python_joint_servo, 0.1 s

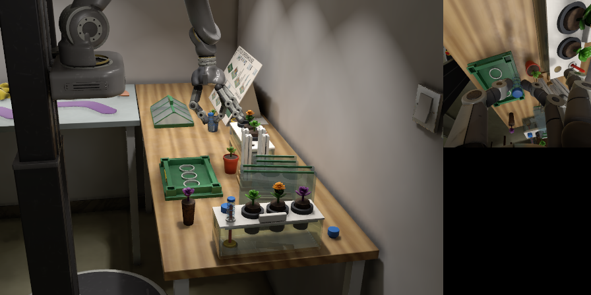R joints -17 31 4 130 -40 26 65, 448 89 182, 5 -17 -98, 94 -34 11, 14, tips 0 -20 175, 30 100 174, 0 17 178, -30 104 173. Torso joints 900. Base. Camera 132 -1495 734, 20 90 -38, 98 -21 2
arm.servo_j([-0.288, 0.547, 0.065, 2.274, -0.696, 0.447, 1.132])
arm.gripper.move(0.014)
arm.move_thumb(0.000, -0.020, 0.175)
arm.move_index(0.030, 0.100, 0.174)
arm.move_middle(0.000, 0.017, 0.178)
arm.move_ring(-0.030, 0.104, 0.173)
torso.move(0.900)
base.move(0.000, 0.000, 0.000)

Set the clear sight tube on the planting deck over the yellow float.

arm.servo_j([-0.167, 0.572, 0.110, 2.152, -0.669, 0.553, 0.949])
arm.gripper.move(0.000)
arm.move_thumb(0.000, -0.009, 0.171)
arm.move_index(0.030, 0.096, 0.176)
arm.move_middle(0.000, -0.002, 0.171)
arm.move_ring(-0.030, 0.108, 0.170)
